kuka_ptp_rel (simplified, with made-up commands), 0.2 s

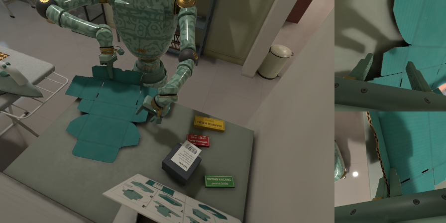R joints 102 32 -106 123 84 -82 28, 460 -72 860, 34 15 -93, 94 3 34, 2. L joints 71 16 -33 48 102 -112 52, 652 174 829, 0 -49 -87, 3 -87 49, 70. Torso joints 250. Base. Camera 1139 346 1532, -61 -8 -79, -22 97 6

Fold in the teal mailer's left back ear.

R: PTP_REL {A1 0.01, A2 -0.08, A3 0.00, A4 -0.04, A5 0.03, A6 -0.03, A7 0.04}
R: GRIP(0.0)
L: PTP_REL {A1 -0.32, A2 -1.88, A3 -0.26, A4 -2.44, A5 -1.99, A6 2.87, A7 -1.30}
